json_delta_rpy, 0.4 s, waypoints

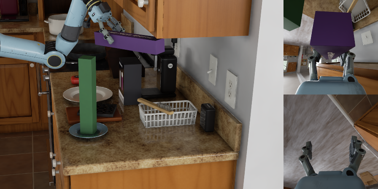R 515 -241 802, 0 0 -100, 0 100 0, 104. L 583 474 1273, 68 -5 -74, 13 99 5, 48. Camera 1584 -950 1676, -50 80 -34, 85 53 2

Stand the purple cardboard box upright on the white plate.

{"right": {"position": {"x": -0.2, "y": -0.2, "z": 0.2}, "rotation": {"roll": -0.1, "pitch": -0.1, "yaw": 0.0}}, "left": {"position": {"x": -146.4, "y": 53.4, "z": -61.2}, "rotation": {"roll": 4.1, "pitch": 17.0, "yaw": -12.3}, "grip": 0.37}}
